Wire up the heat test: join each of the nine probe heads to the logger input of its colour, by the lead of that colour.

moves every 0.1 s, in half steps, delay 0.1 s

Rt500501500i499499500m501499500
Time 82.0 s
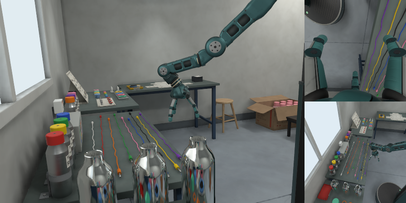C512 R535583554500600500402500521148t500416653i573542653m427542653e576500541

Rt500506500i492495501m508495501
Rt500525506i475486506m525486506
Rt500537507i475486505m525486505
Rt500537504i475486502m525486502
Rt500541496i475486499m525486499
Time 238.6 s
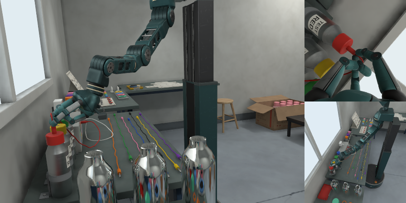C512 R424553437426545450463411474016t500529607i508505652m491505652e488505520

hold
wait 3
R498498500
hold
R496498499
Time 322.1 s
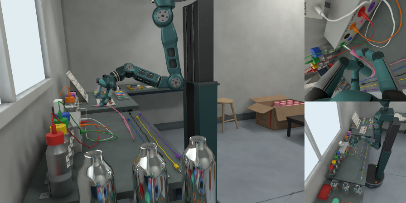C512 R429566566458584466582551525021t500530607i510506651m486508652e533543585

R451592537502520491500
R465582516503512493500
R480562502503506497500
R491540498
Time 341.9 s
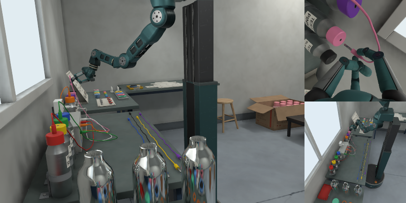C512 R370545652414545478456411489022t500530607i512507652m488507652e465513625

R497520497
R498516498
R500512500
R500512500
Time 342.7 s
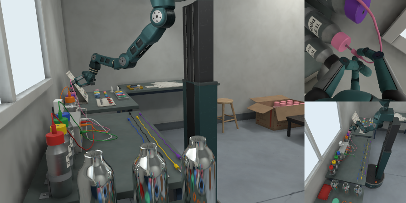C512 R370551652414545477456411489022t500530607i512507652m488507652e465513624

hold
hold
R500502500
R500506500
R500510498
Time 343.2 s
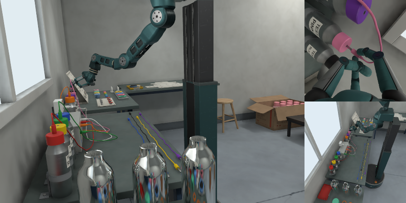C512 R370551652414545477456411489022t500530607i512507652m488507652e465513624

R500514498
R500516498
R500518500
hold
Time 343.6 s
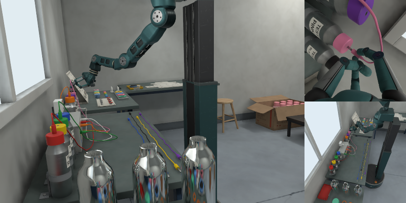C512 R370553652413544477457410489022t500530607i512507652m488507652e465513624

hold
hold
hold
R502506498500500498500i504502500m496503500
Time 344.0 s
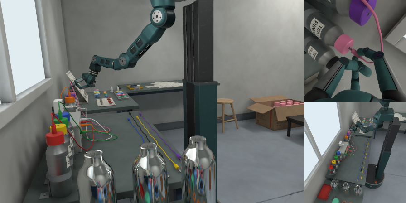C512 R370554652413545477457411489022t500530607i512507652m488507652e465513624

Ri507504500m493504500
Ri509505499m491505499
Ri506503500
Ri500500501m500500501
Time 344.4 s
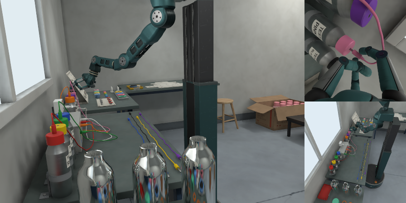C512 R370555652414545477456411489032t500530607i518511651m481511651e465513624

Ri497498501m504498501
Ri496498501m505497501
hold
hold
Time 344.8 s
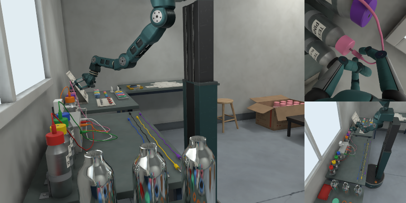C512 R370555652414545477456411489028t500530607i516509652m484509652e465513624

hold
hold
hold
R498488500
R498476500502500500500
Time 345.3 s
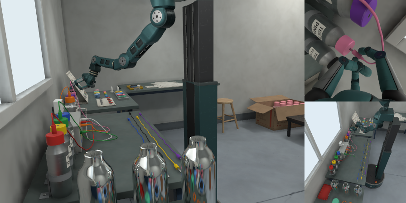C512 R370554652414545477456411489027t500530607i516509652m484509652e465513624

R496476499
R496484499
R498490498
hold
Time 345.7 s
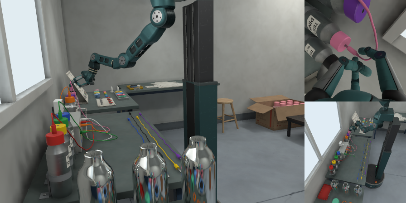C512 R369550652414546478456411489027t500530607i516509652m484509652e464512624

hold
hold
Ri488493498m512493498
hold
hold
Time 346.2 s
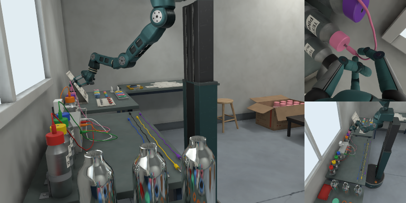C512 R369550652414546478456411489018t500530607i510506653m490506652e464512624

Ri491495496m510494496
Ri486492492m515491493
Ri481489488m519489489
Ri479488486m520488486
Rt500500499m521488485
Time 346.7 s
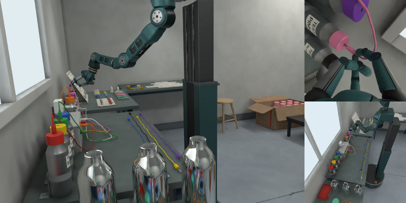C512 R369549652414545478456411489017t500530607i509505653m491505653e465512624

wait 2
R498506500
R498510498
R498516498
R500522498
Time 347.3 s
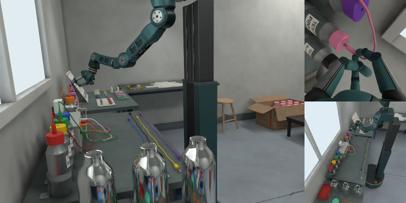C512 R369550652413545478457411488017t500530606i509505653m492505653e464512624

R500528498
R500532498
R502536498
R502540498
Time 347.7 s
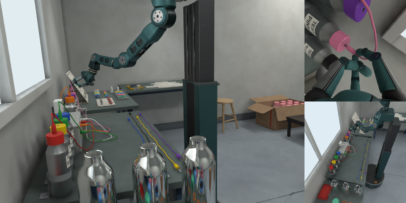C512 R368551652413544478458410488017t500530606i509505653m491505653e464512624

R502540498
hold
R500522498499500496500
hold
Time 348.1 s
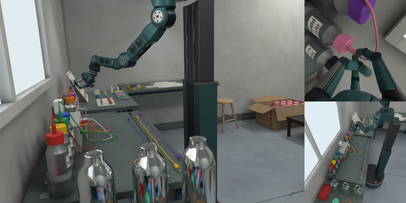C512 R369553652413544478458410488017t500530606i510505653m492505653e464512624

hold
R499512496
R499504496
R497500497
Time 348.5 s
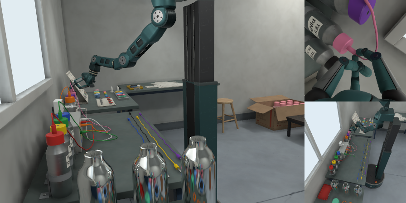C512 R369553652413544478457410488017t500530606i509505653m492505653e465513624

R500496498
hold
hold
hold
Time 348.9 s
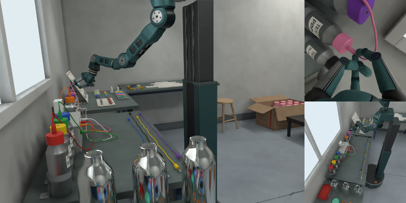C512 R369553652414546478456411489017t500530606i509505653m492505653e465512624

hold
Ri508505500m489506500
Ri510506499m490506499
Ri510506499m490506499
Rm493504500
R500500500i500500501m500500501
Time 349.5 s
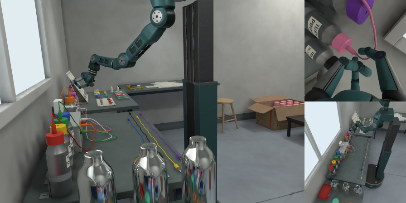C512 R369552652414545478456411489030t500530606i518510652m483510651e464512624

Ri497498501m502499501
Rm503498501
hold
hold
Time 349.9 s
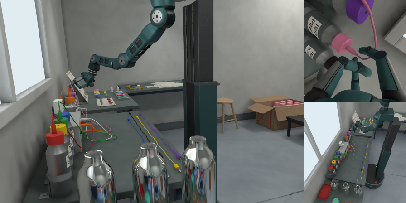C512 R369552652414545478456411489028t500530606i516509653m483510653e464512624

R520494506502500500500
R542488513506498501500
R565490516516494500500
R583496513531490499500
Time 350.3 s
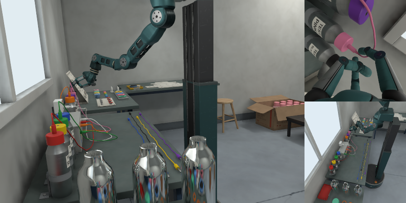C512 R374551653414546478456411485027t500530606i515509653m484509653e470518623

R593510504551486497500
R596524499564480494500
R599532493571478487500t500500501
R604534488571478480500
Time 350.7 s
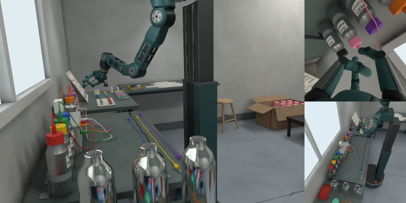C512 R394554654418556488457426448027t500530606i515509653m484509653e485533612

R605534483570478474500
R606536481567476471500
R604536479564476465500
R602538480561476462500
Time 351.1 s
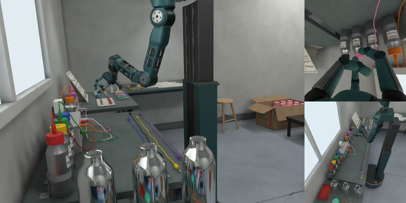C512 R418562651432573508458471414027t500530607i515509653m484509653e502542596

R596542481556472457500
R596550481551470452500
R592558482546468447500
R588566481539468446500
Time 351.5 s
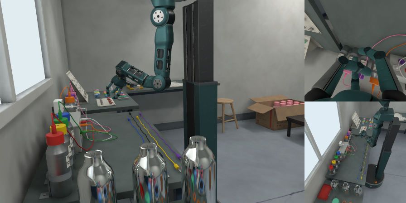C512 R439572647456585528476519405027t500530607i515509653m484509653e520544585

R582576482535466445500
R574584484530466448500
R555582490520472459500
R534574497512480473500
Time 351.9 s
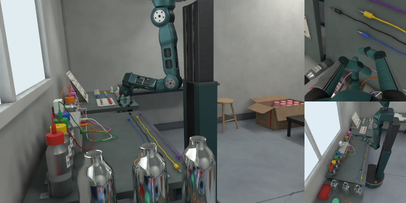C512 R457588643482589541513544411027t500530607i515509653m484509653e532543581

R517556502507490486500
R505536503501496496500
R500518502
R500508502500500500500
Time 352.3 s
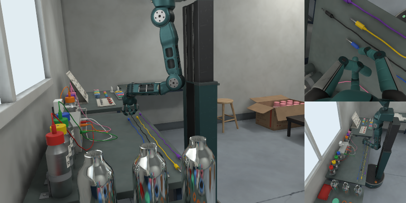C512 R460599643488589544523545414027t500530607i515509653m484509653e532543581

hold
hold
hold
hold
hold
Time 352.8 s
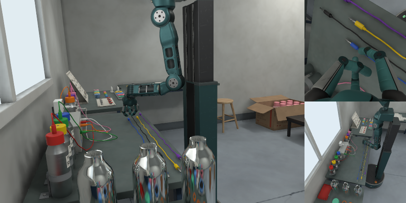C512 R460599644488589544523546414027t500530607i515509653m484509653e532543581

hold
R498500500
hold
hold
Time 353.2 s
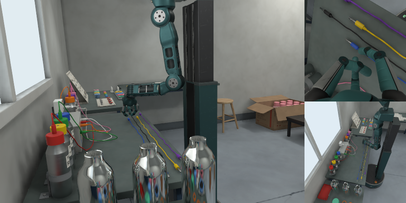C512 R460599644488589544523546414027t500530607i515509653m484509653e532543581

hold
R496512509500498498500
R492524520500496498500
R493528524
R494526520
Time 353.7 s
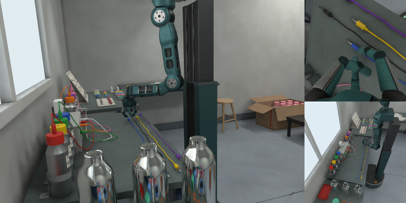C512 R459603646488589544525545414027t500530607i515509653m484509653e529544581

R495522515
R498520509
R499516504
R498510502
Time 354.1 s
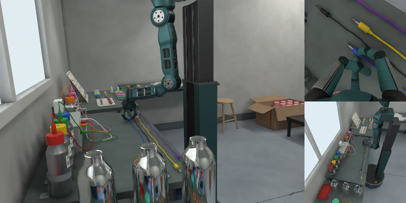C512 R458608649488589543525545414027t500530607i515509653m484509653e526544582

R500506502
R500504500
hold
hold
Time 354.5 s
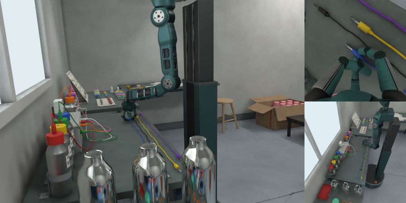C512 R458608650488589544525545415026t500530607i515509652m485509652e526544582

Ri501501500
Ri482490490m518489490
Ri481489489m519489489
R500502500
Ri485492491
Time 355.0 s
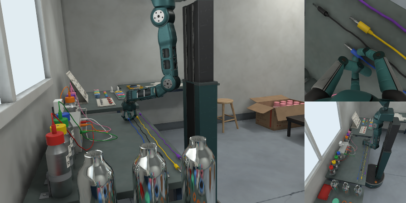C512 R458609650488589544525545414021t500530607i512507651m488507651e526544582

Ri485492491
hold
Rm516492491
Rt500500499
